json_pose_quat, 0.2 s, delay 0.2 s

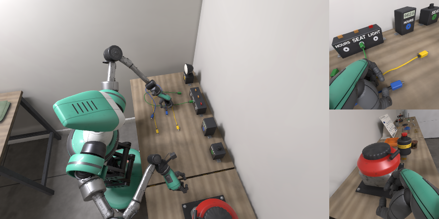R 570 -200 172, 69 19 -70, 26 -97 0, 7, tips 18 31 106, 18 63 108, 6 44 74, -10 40 66, -22 39 60. L 417 368 26, 8 -43 -90, -98 -18 -1, 7, tips 18 -31 106, 18 -63 108, 6 -43 74, -10 -41 66, -21 -39 60. Base. Camera 486 -468 1185, -6 58 -81, 100 9 0
{"right": {"position": [0.570, -0.200, 0.172], "rotation": [0.052, -0.915, -0.119, -0.382], "gripper": 0.007, "thumb": [0.018, 0.031, 0.106], "index": [0.018, 0.063, 0.108], "middle": [0.006, 0.044, 0.074], "ring": [-0.010, 0.040, 0.066], "little": [-0.022, 0.039, 0.060]}, "left": {"position": [0.417, 0.368, 0.026], "rotation": [0.142, 0.747, -0.626, 0.175], "gripper": 0.007, "thumb": [0.018, -0.031, 0.106], "index": [0.018, -0.063, 0.108], "middle": [0.006, -0.043, 0.074], "ring": [-0.010, -0.041, 0.066], "little": [-0.021, -0.039, 0.060]}, "base": [0.000, 0.000, 0.000]}

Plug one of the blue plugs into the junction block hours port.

{"right": {"thumb": [0.018, 0.031, 0.107], "little": [-0.021, 0.038, 0.059]}, "left": {"position": [0.418, 0.359, -0.004], "rotation": [0.141, 0.747, -0.626, 0.175], "thumb": [0.018, -0.031, 0.107], "middle": [0.006, -0.044, 0.073], "little": [-0.021, -0.040, 0.059]}}
